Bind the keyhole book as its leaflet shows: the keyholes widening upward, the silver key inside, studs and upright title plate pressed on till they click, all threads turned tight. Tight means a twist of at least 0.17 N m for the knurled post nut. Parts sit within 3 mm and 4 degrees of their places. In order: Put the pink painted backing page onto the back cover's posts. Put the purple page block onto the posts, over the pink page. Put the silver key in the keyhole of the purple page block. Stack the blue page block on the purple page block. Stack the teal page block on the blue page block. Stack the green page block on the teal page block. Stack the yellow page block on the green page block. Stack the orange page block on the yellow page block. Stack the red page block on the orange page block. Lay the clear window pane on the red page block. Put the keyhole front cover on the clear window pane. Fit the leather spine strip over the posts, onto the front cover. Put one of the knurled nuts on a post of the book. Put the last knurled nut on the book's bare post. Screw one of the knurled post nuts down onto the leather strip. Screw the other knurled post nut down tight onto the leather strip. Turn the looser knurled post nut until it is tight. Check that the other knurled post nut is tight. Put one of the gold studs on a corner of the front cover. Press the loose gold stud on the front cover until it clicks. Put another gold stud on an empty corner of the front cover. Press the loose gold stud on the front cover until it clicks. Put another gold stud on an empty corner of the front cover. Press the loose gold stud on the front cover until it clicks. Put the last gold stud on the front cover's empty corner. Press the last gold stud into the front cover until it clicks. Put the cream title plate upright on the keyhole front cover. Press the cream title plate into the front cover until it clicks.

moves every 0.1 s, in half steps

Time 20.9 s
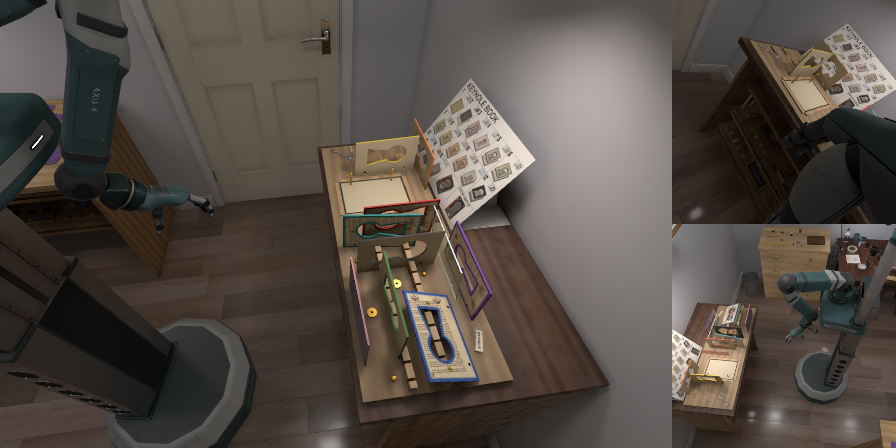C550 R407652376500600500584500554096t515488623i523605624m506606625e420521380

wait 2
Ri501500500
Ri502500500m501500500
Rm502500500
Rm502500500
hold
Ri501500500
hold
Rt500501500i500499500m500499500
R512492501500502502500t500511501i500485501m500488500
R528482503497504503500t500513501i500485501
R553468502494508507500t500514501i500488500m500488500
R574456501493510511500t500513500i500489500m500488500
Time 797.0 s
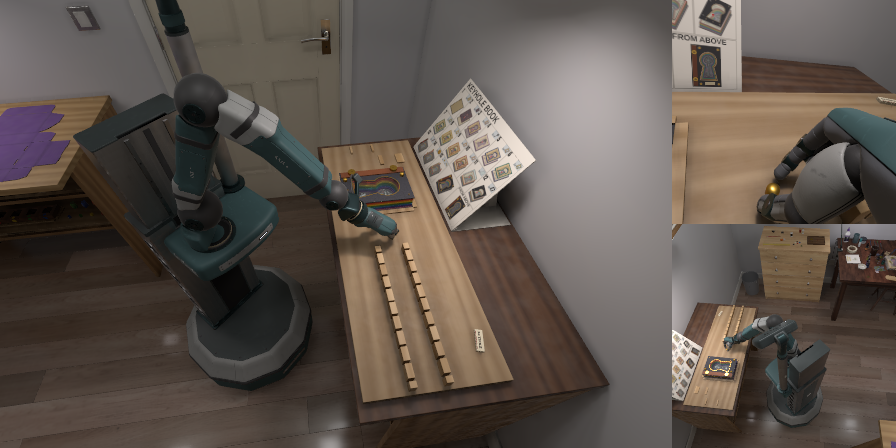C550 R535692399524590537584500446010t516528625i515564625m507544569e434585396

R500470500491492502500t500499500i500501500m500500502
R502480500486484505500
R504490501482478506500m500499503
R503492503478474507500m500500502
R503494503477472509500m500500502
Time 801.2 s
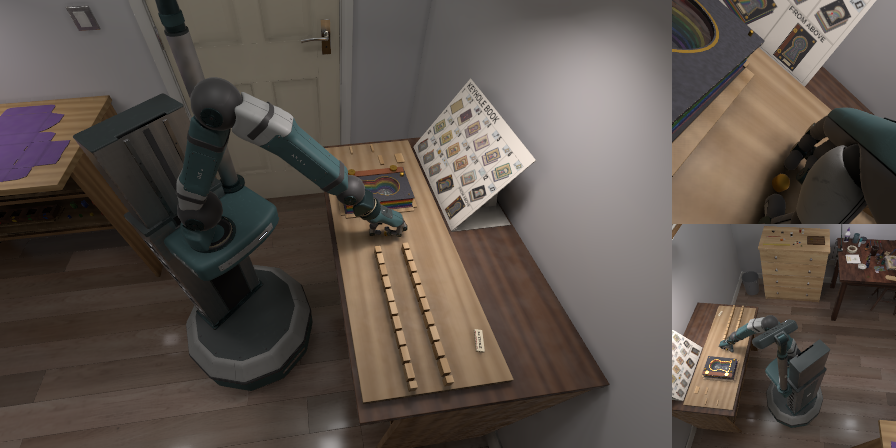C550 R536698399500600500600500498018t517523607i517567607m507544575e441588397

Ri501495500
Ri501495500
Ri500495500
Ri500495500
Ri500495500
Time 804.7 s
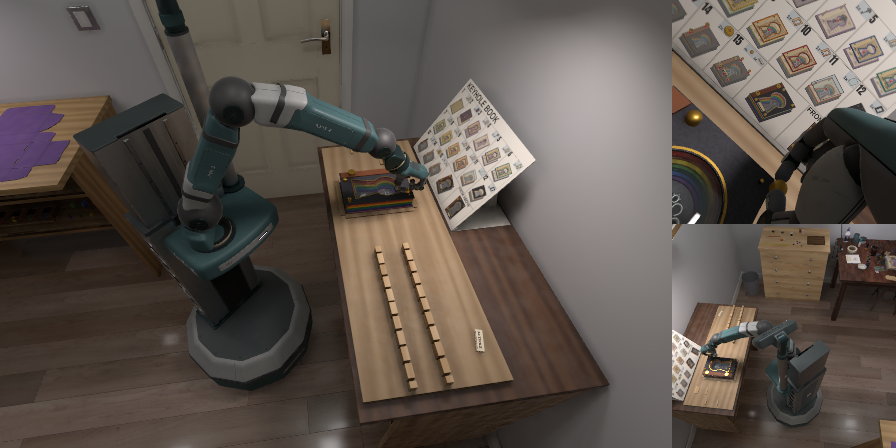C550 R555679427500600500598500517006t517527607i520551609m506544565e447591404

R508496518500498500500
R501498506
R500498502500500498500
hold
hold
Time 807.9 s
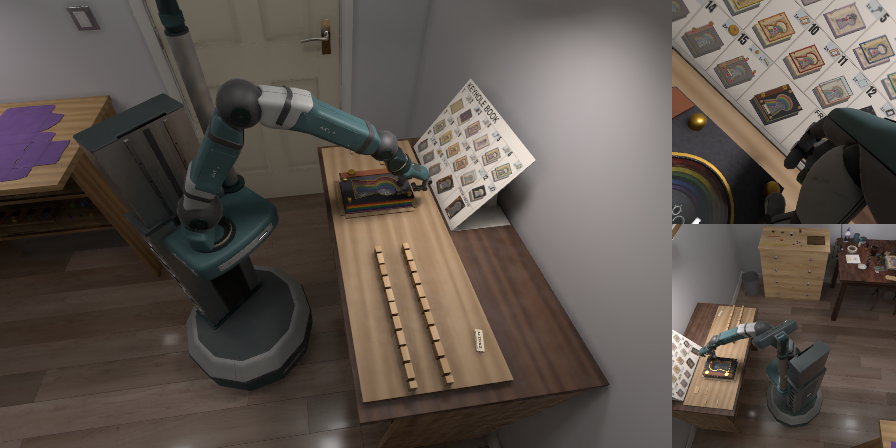C550 R556682428500600500598500518017t517525607i517569608m506544574e450593405

R494486501
R496496499
hold
hold
Rt500505500i500495500
hold
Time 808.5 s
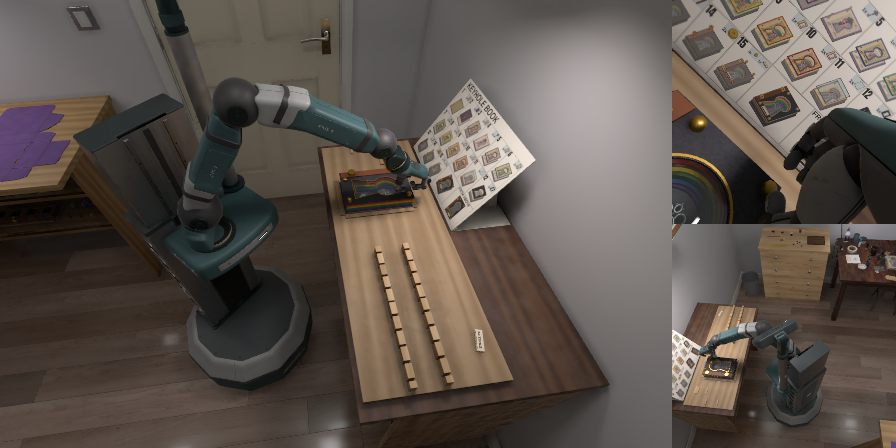C550 R555681428500600500598500518013t517527607i517567608m506543574e448592405

Ri500495500
Ri501495500
Ri501495500
Rt501502500i501495500
Rt500503500i500495500
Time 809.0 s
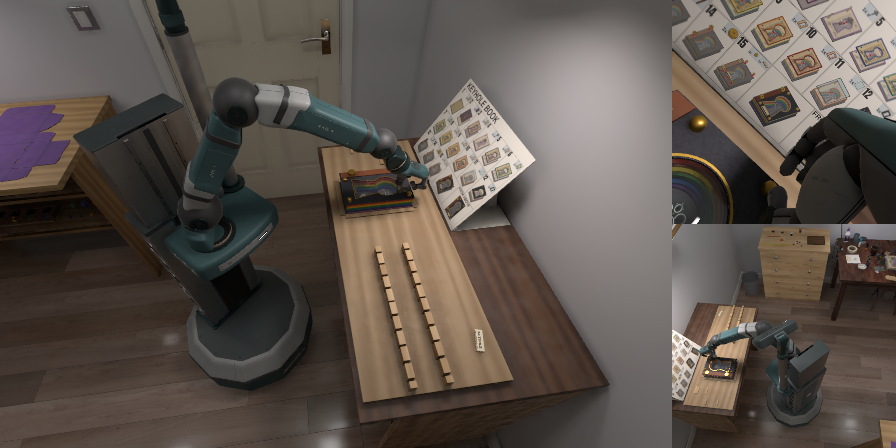C550 R555681428500600500598500518006t518531607i518560608m506543574e449592405

Rt500504500i500495500
Rt500504500i500494500
Rt500504499i501494499
Ri501495499
Rt500503499
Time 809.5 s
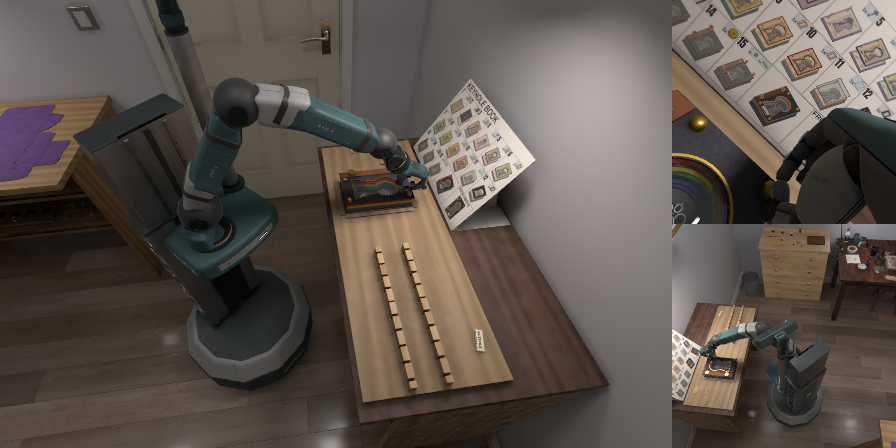C550 R555681428500600500598500518000t518536606i519552608m506543574e449592405

Rt500503500
R500508498t500503500
R500516498t500504500
R499516498t500505500
R498514500t500501499i500498499
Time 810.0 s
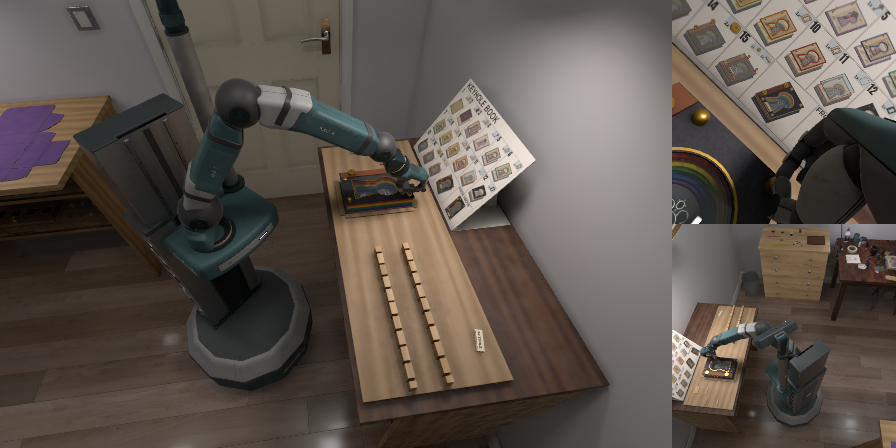C550 R555683428500600500598500518000t517541607i519552608m506543574e449592405

R500516500t501504497i501494497m500500498
R500522500t502510493i502488493m500500497
R498520500t503517490i504484489m500500497
Rt503517490m500500497
Rm500500497
Rm500500497
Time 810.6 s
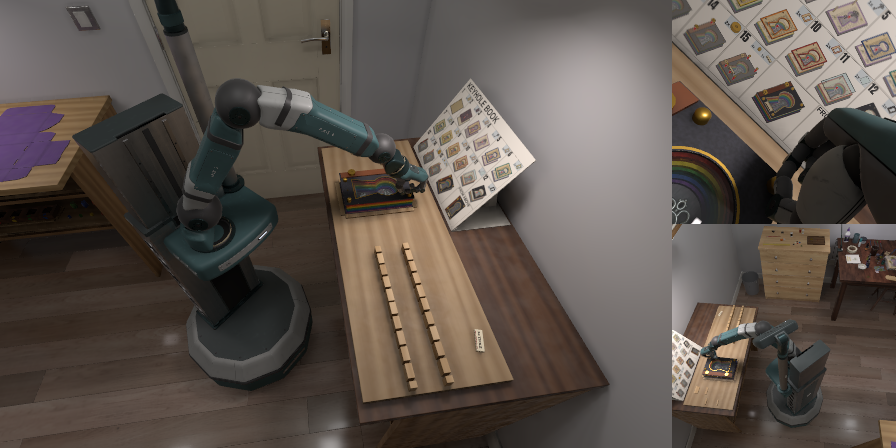C550 R555684428501600500598499518000t517540605i520550606m506544570e450593405

Rm500500497
Rm500500497
R499520498m500500497
R499522498m500500497
R499526498
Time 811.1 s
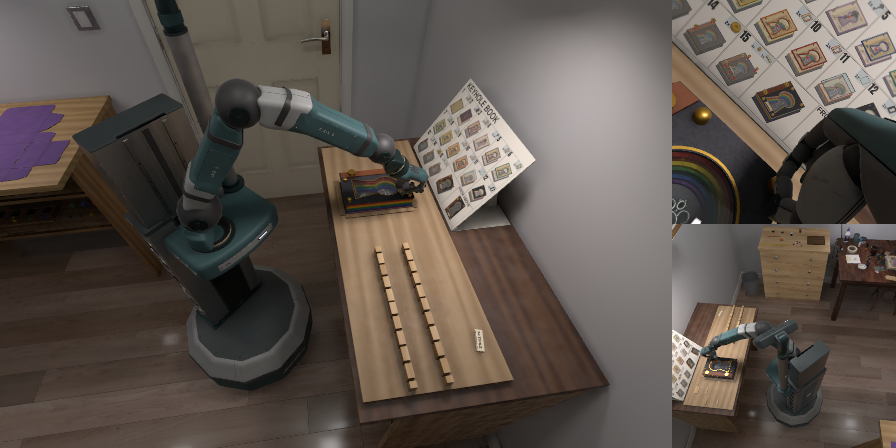C550 R555684428501600500598499518000t517540605i520550606m506544564e450593405

Rm500501498
hold
Rm500501499
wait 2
R500504500t503514492i503487492m500500501
R500482498499500504500t501503498i500499498m500500502
R507464487500502502500t500491502i498514501m500500506
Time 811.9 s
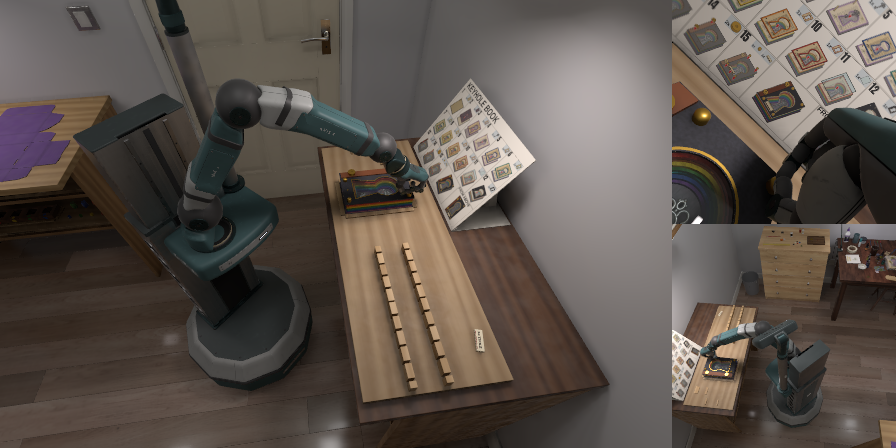C550 R555683428500600500598500518000t517540605i520550606m506545564e449592405

R517454471498504500500t500487501i498519502m500499506
R534474444496506499500t500486502m500499505
R548498419496508499500m500500506
R554510404494510499500t500496500m500500505
R551510397494510499500
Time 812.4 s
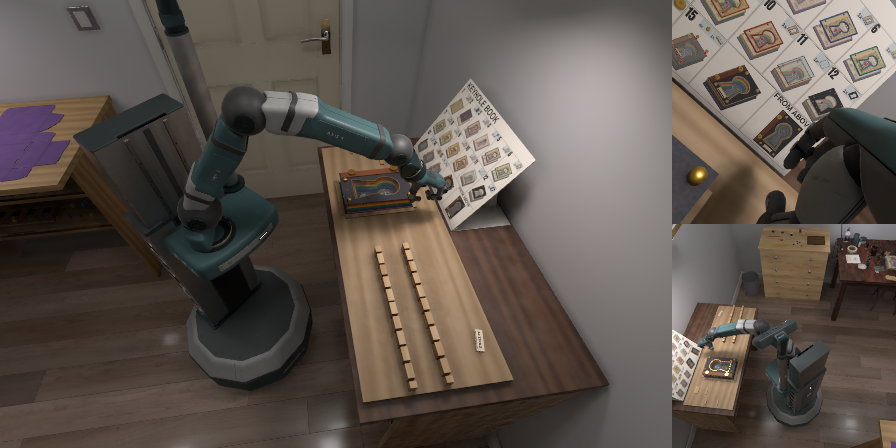C550 R565678412500600497599500511016t517526606i518569608m506544573e454595401

R545510396494510499500
R542510393495510497500
R538510390495510497500
R535510389494510499500
R529510388494510499500
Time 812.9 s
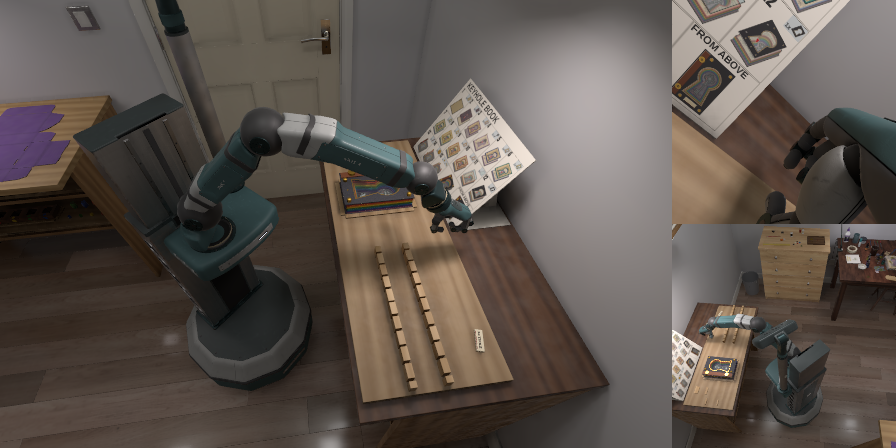C550 R576680384500600492600500502017t517525606i518569608m506544574e463602392

R525510387494510499500
R521508388494510499500
R519508387494510501500
R513508386494508501500
R509510385494508501500
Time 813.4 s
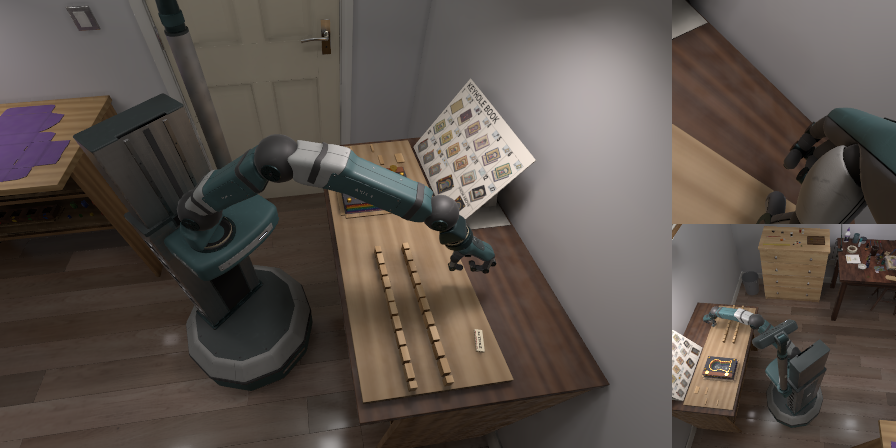C550 R582683355499599487600500493017t517525606i518569608m506544574e470611381

R506508386494510499500
R503508385494510499500
R498508388494508501500
R496508394494508501500
R496506415496506501500
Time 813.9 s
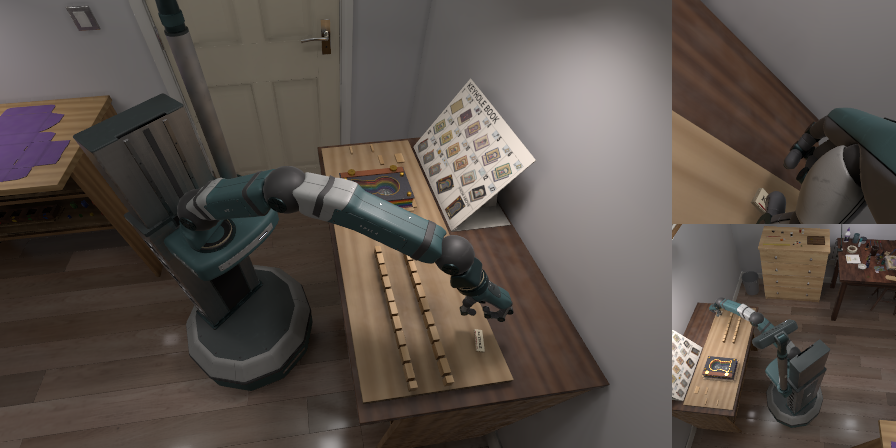C550 R583685326497598482599500485017t517525606i518569608m506544574e474622369

R493504441498504500500
R495502470498502500500
hold
hold
hold
hold
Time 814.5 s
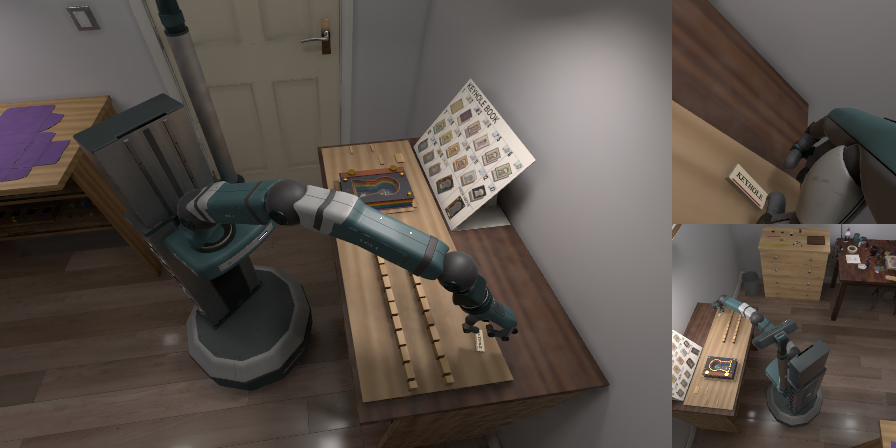C550 R582686318496598481598500483017t517525606i518569608m506544574e475626366

R500516498
R500532498
R502544500
R502544500498498500500
R502536500
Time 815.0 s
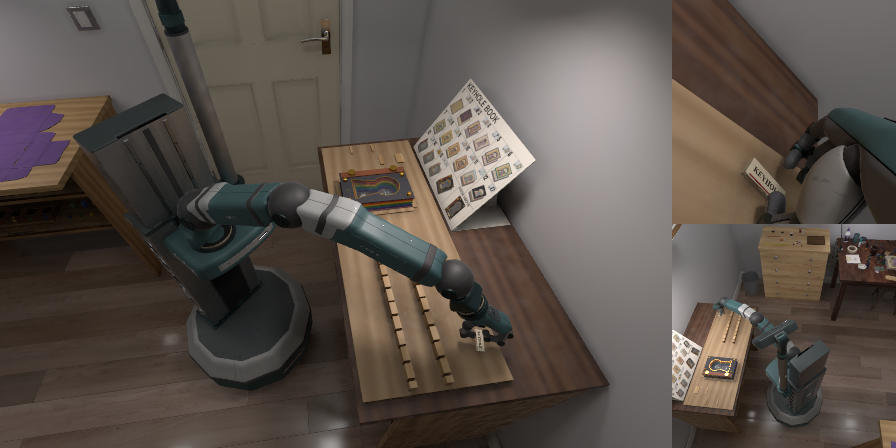C550 R582694318496598480599500483017t517525606i518569608m506544574e476628366

R500524500
R500520502
R500518500
R500510500
Ri499500500
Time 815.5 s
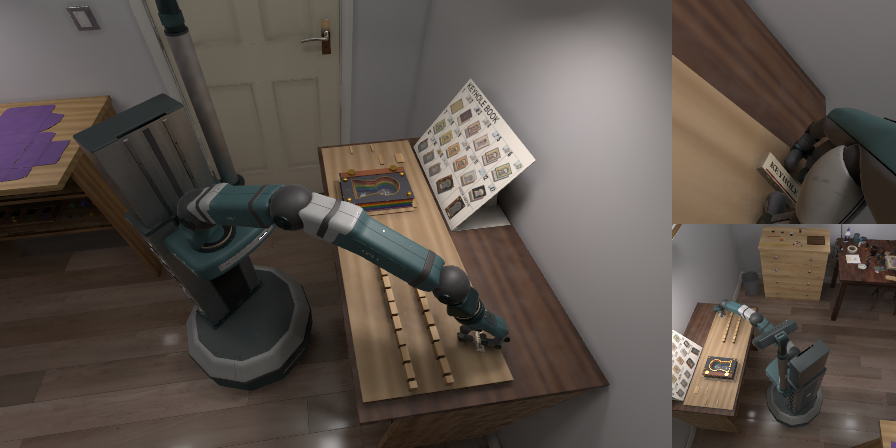C550 R582698318497598480599500484017t517525606i518569607m506544574e476629365

hold
hold
Rt500505500i500496501
hold
Ri500495500
Ri500495500
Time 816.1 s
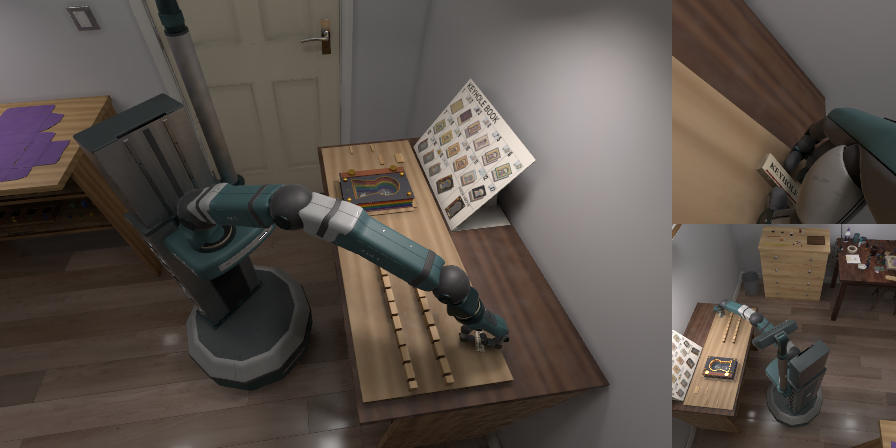C550 R583698318497598480599500484011t517529606i517566608m506544574e476629365

Rt500501500i500495500
Rt500497500i501495500
Ri501495500
hold
Ri500496501
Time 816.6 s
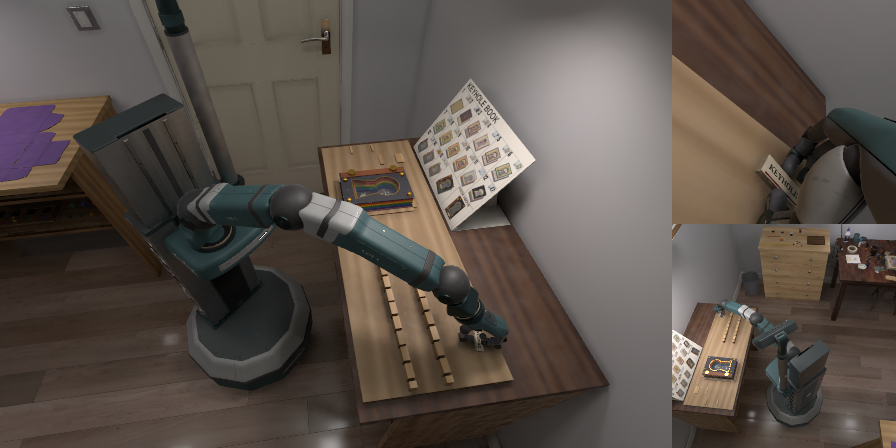C550 R583698318497598480599500484010t517527606i519560607m506544574e476629365

Ri500496501
Ri500496501
Ri500499500
Rt500503499i500499499m500500499
Rt500505499i501497498m500500497
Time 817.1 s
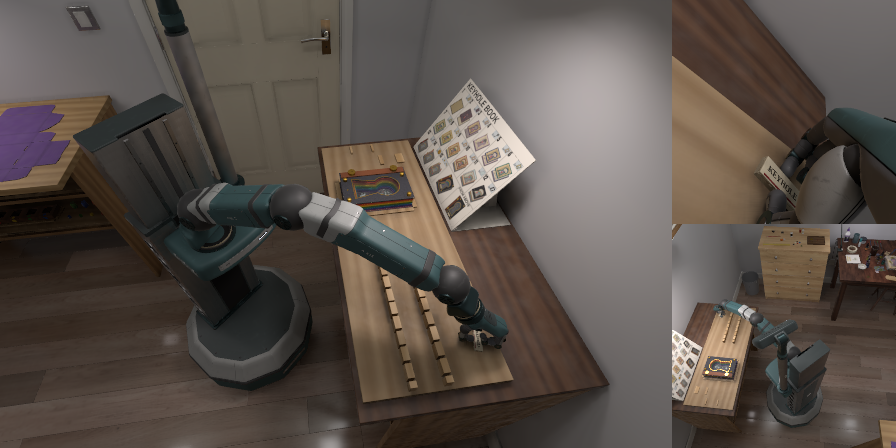C550 R583698318497598480599500484009t517527606i518558607m506544574e476629365

Rt500506498i501495498
Rm500500497
Rt500503498m500500497
Rm500500497
Rm500500497
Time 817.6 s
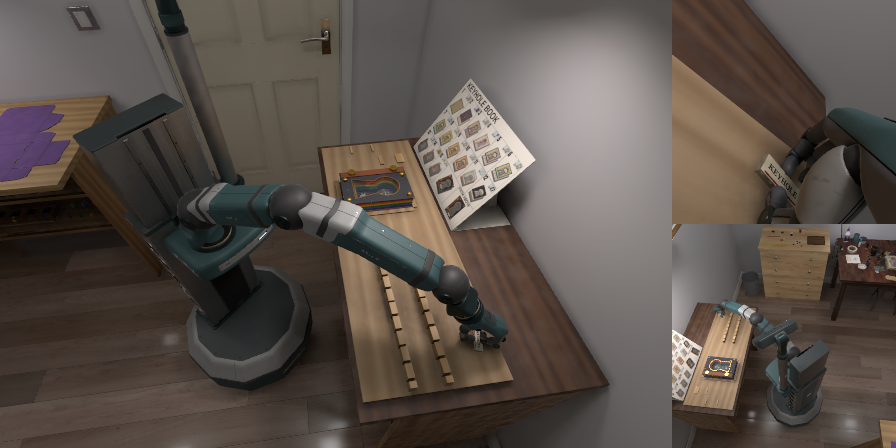C550 R582698318497598480599500484007t518530607i518559608m507544569e476629365

hold
Rm500500497
R500502498
R500494498m500500497
R500486498
R498480500t499501498m500501498
